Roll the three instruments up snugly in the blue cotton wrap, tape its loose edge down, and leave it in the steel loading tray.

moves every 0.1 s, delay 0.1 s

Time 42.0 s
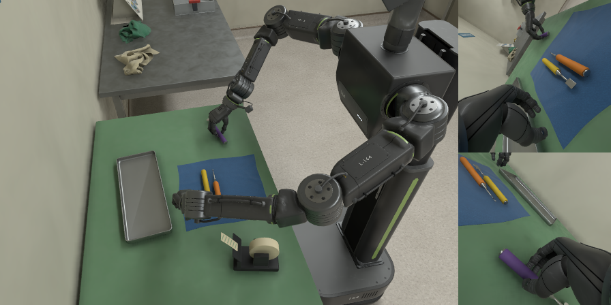C545 R486722503494600497410493456013t513522604i520548606m506548606r491536547l482535543e546644570 L465717404475597501526507404024t513479604i520442605m505442605r491466556l482467550e549657368

R505464473500502500500
R506466459500504500500e480493485
R507469449500505500500e471496475 L501501499
R509477443500506499500e465499467
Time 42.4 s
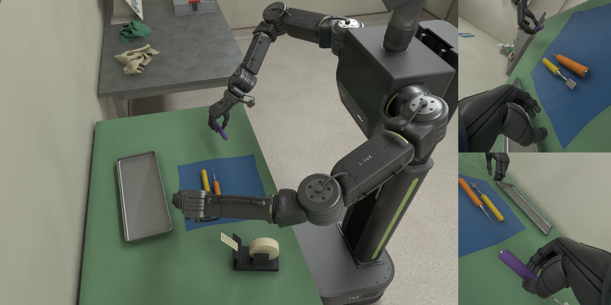C545 R488710491493600497409493460013t513522604i520548606m506548606r491536547l482535543e541641567 L465717404475597500526507404024t513479604i520442605m505442605r491466556l482467550e549657368

R510484440500507499500e462504458
R510492438500507499500e461506451
R510496437500507500500
R510500437500506500500
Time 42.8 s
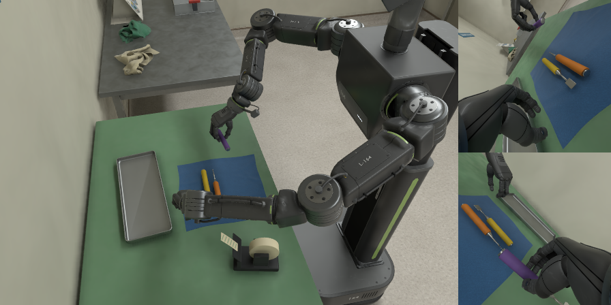C545 R491705470495600498405494468013t513522604i520548606m506548606r491536547l482535543e528643551 L465717404475597500526507404024t513479604i520442605m505442605r491466556l482467550e549657368

R510503437500506500500e471511438
R510509438500506500500e474504434
R509516439500506500500e477495428
R509523442500506500500e482489425
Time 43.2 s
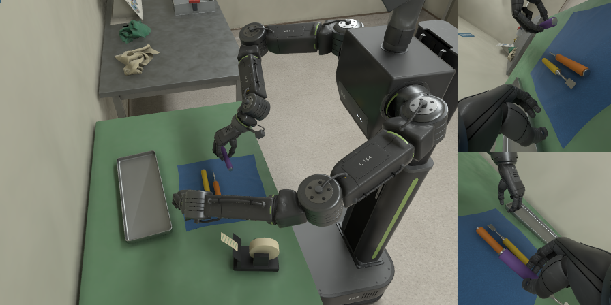C545 R494707451495600499404495474013t513522604i520548606m506548606r491536547l482535543e520646534 L465717404475597500526507404024t513479604i520442605m505442605r491466556l482467550e549657368

R508529447500506500500t502513497r500501499e489491426
R507531460e496499442
R505530474499503500500e501510462
R503527488e503515480
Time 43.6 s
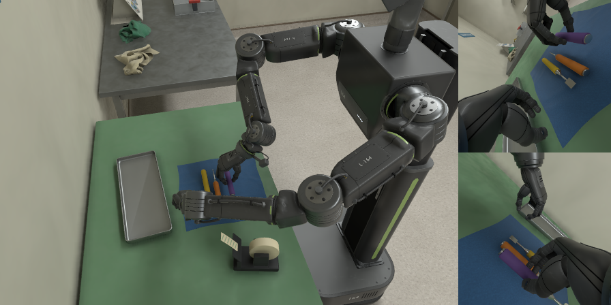C545 R496718433495600500402495481013t513522605i520548606m506548606r491536547l482535543e516644507 L465717403475597501526507404024t513479604i520442605m505442605r491466556l482467550e549657368

R501523496
R501516500500500501500
hold
hold
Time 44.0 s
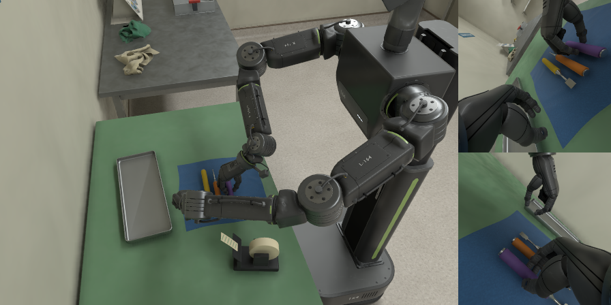C545 R497725432495600499402495481013t513522605i520548606m506548606r491536547l482535543e517648504 L465717404475597501526507404024t513479604i520442605m505442605r491466556l482467550e549657368

hold
Rt500510497i499495498m499495497 Lt500503500i500497500m500497500
R500498500t500503499i500498499m500498499 L500500501t500505500i500496500m500496500
R500489500t500499500i500501500m500501500 Lt500504500m500496500
R499477501500499499500t500499500i500502500m500502500
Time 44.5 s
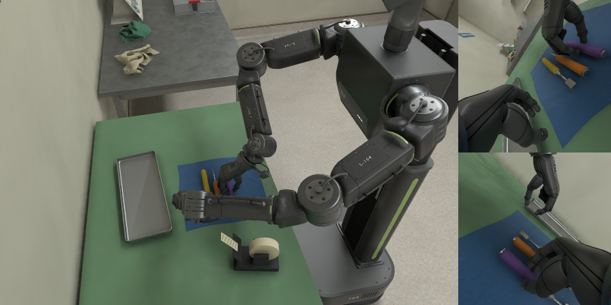C545 R497724431495600499402495481014t513521605i520549605m506548606r491536547l482535543e517648504 L465717404475597501526507404031t513482604i520439605m505439605r491466556l482467550e549657368

R493468505501495498500t500499500i500502500m500502500
R486466510502490496500t500498500i500503500m500502500e495469518
R478471514504484495500t500496500i500507500m500507500r500500501l500500501e497469523 Le499497500
R473478517505481493500t500498500i500507500m500508500r500499503l500499503
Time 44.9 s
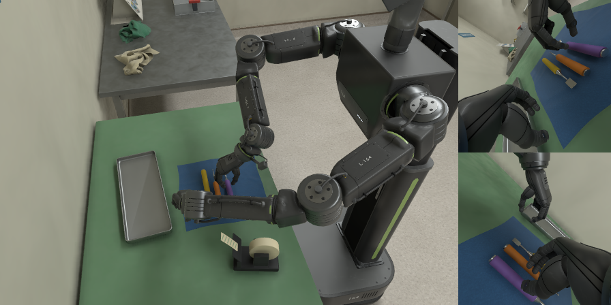C545 R493714433497600500403498474019t513519605i520552606m506551606r491536547l482535543e515639510 L465717404475597501526507404033t512483604i520438605m505438605r491466556l482467550e549657368

R470485518505479492500t500501500m500506500r500497504
R469490519504479492500t500503500r500499504l501499504
R468495519504479493500l500500503
R467497519504479493500r500500502
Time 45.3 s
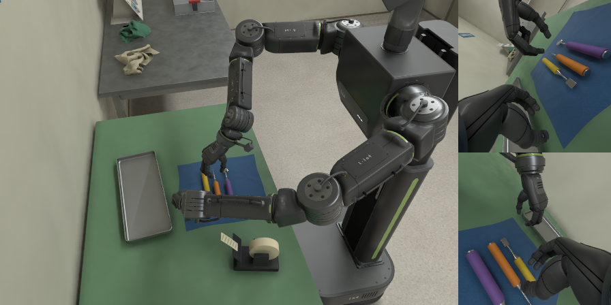C545 R483709440506600507413509451025t513520605i520558605m506558606r491534551l482533547e515633517 L464716404475597500526507404033t512483604i520438605m505438605r491466556l482467550e549656368

R467499519504479493500r500500502
R468500519504478494500l500500501
R471501518503478496500r500500502
R475503516502477498500
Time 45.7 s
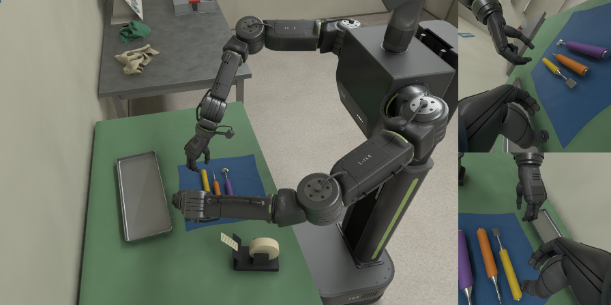C545 R472708446512598514429518432025t513520605i520558605m506558606r491534554l481534549e516634518 L464717404475597500526507404033t512483604i520438605m505438605r491466556l482467550e549656368

R479504514499477502500l501500501
R483506512498477504500r500499501
R486507511496478506500
R488508510496479507500l500499501
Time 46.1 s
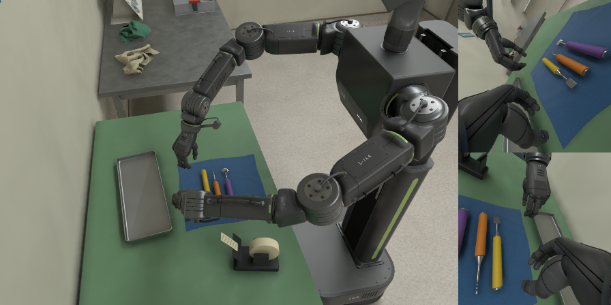C545 R464709451506599516450517415025t513520605i520558605m506558606r491534555l482534550e516640519 L464717404475597500526507404033t512483604i520438605m505438605r491466556l482467550e549656368

R490508509495479508500e503516507
R491509508494479509500e503516506
R492509508494479509500
R492508508494480509500
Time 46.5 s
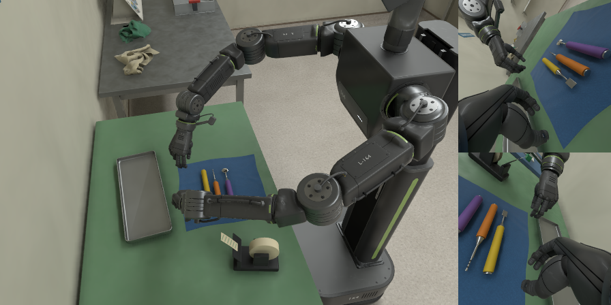C545 R459712453494599509472507404025t513520605i520558605m506558606r491533556l482533550e517646522 L464717404475597500526507404033t512483604i520438605m505438605r491466556l482467550e549656368

R492509508494480509500
R493509508493480509500
R493509507493479509500
R493508507494480509500
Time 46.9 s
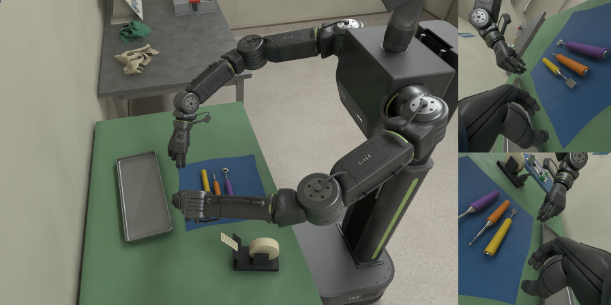C545 R456715456483598499496498400025t513520605i520558605m506558606r491533556l482533550e519653523 L464717404475597500526507404033t512483604i520438605m505438605r491466556l482467550e549656368

R495506505496486507500
hold
hold
hold
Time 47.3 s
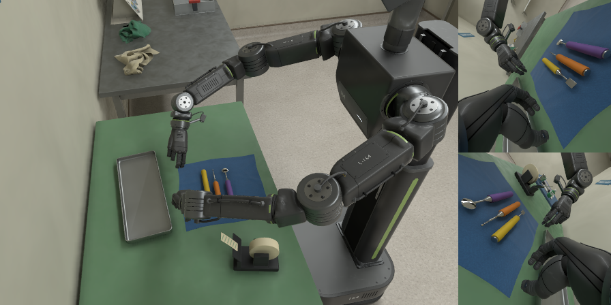C545 R454717457477597491511493401025t513520605i520558605m506558606r491533556l482533550e520656521 L464717404475597500526507404033t512483604i520438605m505438605r491466556l482467550e549656368

hold
R500512500t499496500i500504500m500504500 L502512500
R499523500 L503523499
R499527500 L503527499
R499522500 L502522499
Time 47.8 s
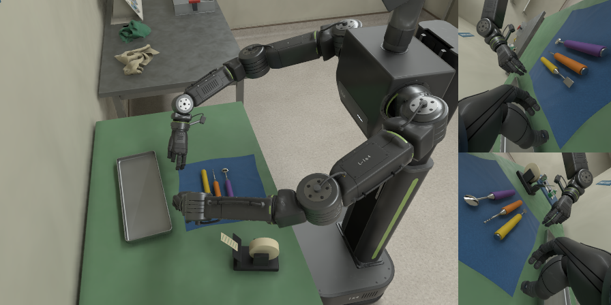C545 R453721457477597491511493401031t513517605i520561606m506562606r491533556l482533550e520660517 L465721404475597501526507404033t512483604i520438605m505438605r491466556l482467550e549659370

R501513500 L501513501
hold
L501502500
Rt501500500m500500499
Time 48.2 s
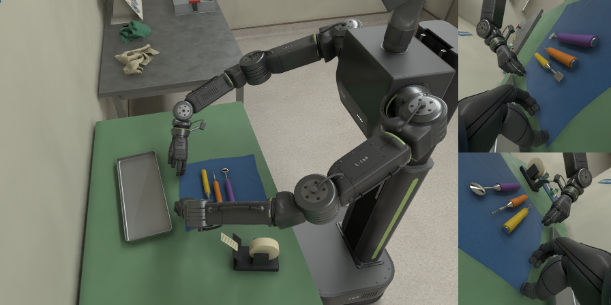C545 R453725457476597491511493401032t512517605i520562606m506562606r491533556l482533550e521661515 L465725404475597501526507404033t512483604i520438605m505438605r491466556l482467550e549661372

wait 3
R501502499t501503500i500496500m500498500 L501501501t501497500i500502500m500503500
R501502498t501505500i500494500m500496500 L500502503t500495500i500504500m500505500
R502502497m500496500 L500502504m500505500
R502502496t501505500i499494500m500496500 L500502504t501496500i500504500m500505500
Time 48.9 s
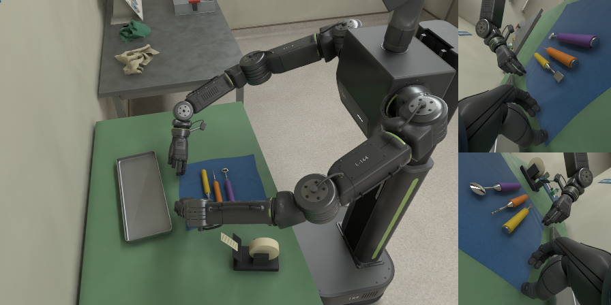C545 R453725456476597491511494401026t511519605i520557606m506559605r491533556l482533550e521661515 L465725404475597500526507404026t512480604i520441605m505442605r491466556l482467550e549661373

R502502496t501505500i500494500m500496500 L500501504t501496500i500504500m500505500
R502502496t501505500i500494500m500496500 L501501504500500500500t501496500m500505500
R502502497t501505500i500494500m500496500 L501501505t501495500i500504500m500505500
R502502497t501505500i500494500m500496500 L501501504t501495500i500504500m500505500
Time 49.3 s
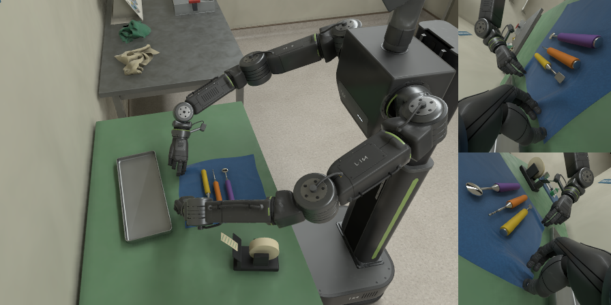C545 R454725455476597491511493401015t512524605i520550606m506554605r491533556l482533550e521661514 L465725405475597500526507404018t511477604i520446605m505448605r491466556l482467550e548661373

R502502498t501505500i500494499m500496500 L500501504t501495500i500504500m500505500
R502502498t500505500i500493499m500495500 L500501504t501495500i500504500m500506500
Rt500505500i500494499m500495500 Lt501495500i500504500m500506500
R501502499t500505500i500495500m500495500 Lt501495500i500504500m500506500
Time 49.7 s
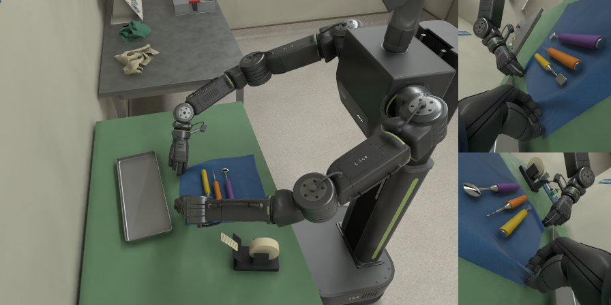C545 R454725454477597491511493401004t512529605i520544605m506549605r491533556l482533550e521661514 L465725406475597500526507404008t512473605i520450605m505454606r491466556l482467550e548661373

Rt501506500i500495499m500495500 L501501501t501495500i500504500m500506500
R502501500t501507500m500495500 L502500501t500495500i500504500m500506499
R507494502t501507499m500495500 L506494501t500495500i500505500
R512486503t501509499m500495500e498489526 L511486501t500494500i500505500
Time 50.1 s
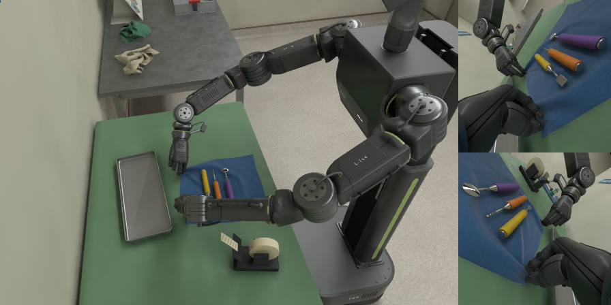C545 R454725454477597491511493401000t512533606i521541605m506543605r491533556l482533550e521661514 L465725407475597500526507404000t513468605i520455605m505460606r491466556l482467550e548661373

R516479504i498497499m500499500 L515479502t500493499i500505499
R518477504t502511497i497494498m499497498r500501499l501500499 L517477502t500492499i500505499
R519478504t502518494i496492497m499493496r500500498l501500498 L518477502t500491497i499503499m499505498r500500499e510483476
R517479504t503520493i496490496m499491496r500500497 L516479502t501486495i498504498m499507496r500500498l501500498
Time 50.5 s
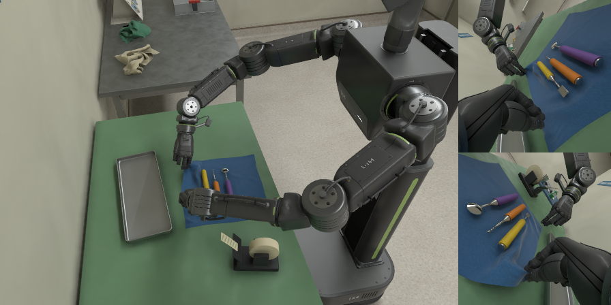C545 R460718455476597491511494401000t511535606i521542605m506542605r492534555l482533549e521656526 L470718407475597500526507404000t513465606i521459605m506460606r491467556l482467550e553656363

R513486503m499492496l501500498 L512485502t500498499i499500500m500499499
Rr500500498l501500498 Ll500500499
Rr500500498 Lr500500501l500500501
Rr500500498l500500498 Lt499497499
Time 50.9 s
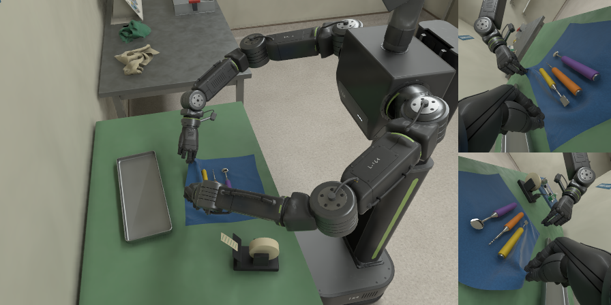C545 R463714456476597491511493401000t512535606i521542605m506540605r492533552l483533547e521653531 L473714408475597500526507404000t513465605i520457606m506458606r491467554l482467549e554653359

Rr500500498l500500498
Rr500500498l500500498
Rr500500498l500500498 Lt500497499
R501500500r500501498l500501498
L500501501
hold
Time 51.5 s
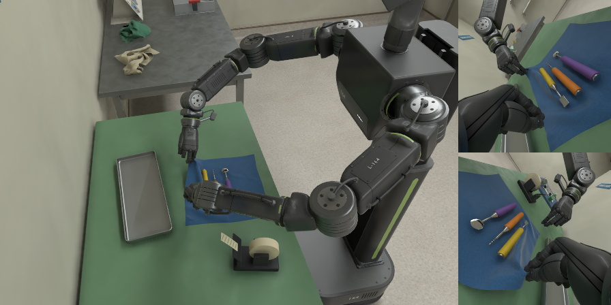C545 R463714456477597491511493401000t512535606i521542605m506540605r492534549l482533544e521653531 L473714408475597500526507404000t513465605i520457606m506458606r491467555l482467549e554653360

Rr500501499l500501499
hold
hold
Rr499501499l500501500
hold
hold
Rr500501500
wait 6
L488510494t500498499
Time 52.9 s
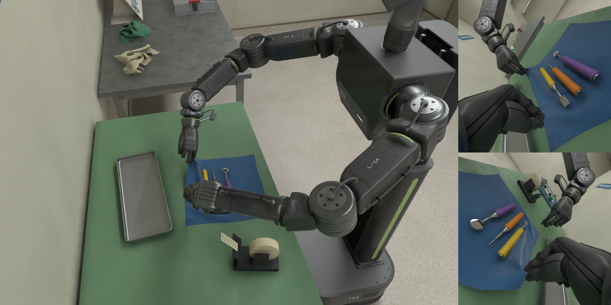C545 R463714456477597491511493401000t512535606i521542605m506540605r491536547l482535543e521653531 L473714408475597500526507404000t513465605i520457606m506458606r491467555l482467549e554654360

L476520490t500505500i501494501m500494500
L475527490t500515500i501486501m500485500
L484527493t500520500i500481500m500480500
L493522497i500484499m499484499
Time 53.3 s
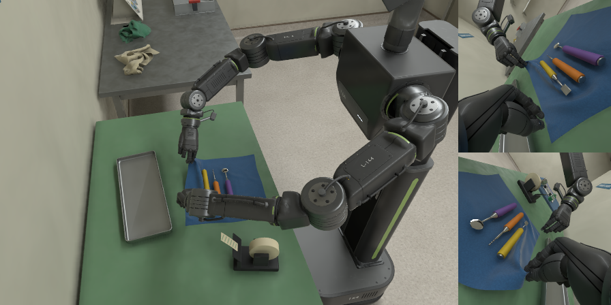C545 R463714456477597491511493401000t512535606i521542605m506540605r491536547l482535543e521653531 L466720405475597501526507404012t513473605i521449607m506448606r491467555l482467549e549659370

L499517498i499490499
L501510500
L501506500m500499500
hold
